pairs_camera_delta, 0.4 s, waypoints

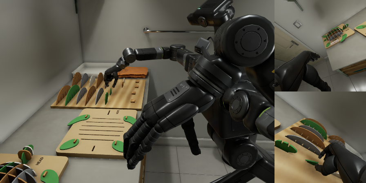R -165 -39 1397, -7 92 39, -98 -13 13, 10, tips 15 28 125, 15 64 125, 6 43 74, -10 40 66, -22 39 60. L 47 107 405, 1 93 38, 100 -5 9, 96, tips 15 12 123, 21 -106 124, 4 -106 125, -13 -107 122, -28 -104 102. Base. Camera 1362, -1 -93 -38

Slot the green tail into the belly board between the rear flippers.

R: position x=-1 y=+1 z=-1 grip=-1 thumb thumb_x=+0 thumb_y=+0 thumb_z=-1 index index_x=+0 index_y=+0 index_z=+0 middle middle_x=+0 middle_y=+0 middle_z=+0 ring ring_x=+0 ring_y=+0 ring_z=+0 little little_x=+0 little_y=+0 little_z=+0 | L: position x=+0 y=+0 z=+0 | base forward=+0 left=+0 turn_left=+0.0
